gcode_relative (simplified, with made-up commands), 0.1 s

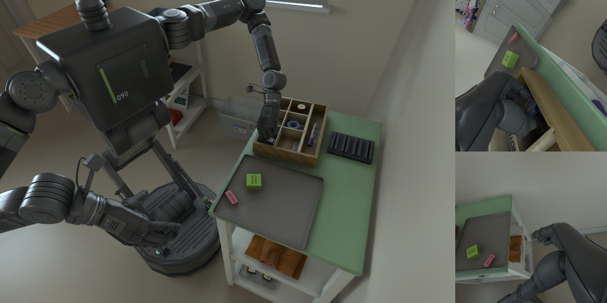R 395 -181 1031, -18 69 -71, 97 -1 -26, 96, tips 15 -12 123, 21 106 124, 4 106 125, -13 107 122, -28 104 102. L 334 336 827, 25 6 -97, -23 97 0, 10, tips 15 -30 124, 15 -65 125, 7 -45 63, -10 -42 56, -22 -42 51. Base. Camera 739 -277 1565, -48 46 -74, 73 68 -5

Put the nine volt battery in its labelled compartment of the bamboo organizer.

T2 G91 G1 X-0.1 Y-0.3 Z1.0 A0.0 B0.0 C0.0 S0.0
T2 M100 (thumb) -1.6 10.5 3.0
T2 M100 (index) -1.7 -10.9 2.7
